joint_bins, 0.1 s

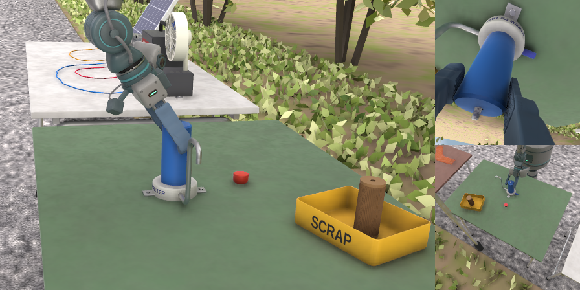R joints -17 40 129 1 -22 0, 547 155 906, 52 15 -84, -28 96 0, 61. Torso joints 264. Camera 477 -971 1250, 13 94 -30, 99 -12 6

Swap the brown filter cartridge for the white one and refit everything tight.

128 128 128 128 128 128 227 128
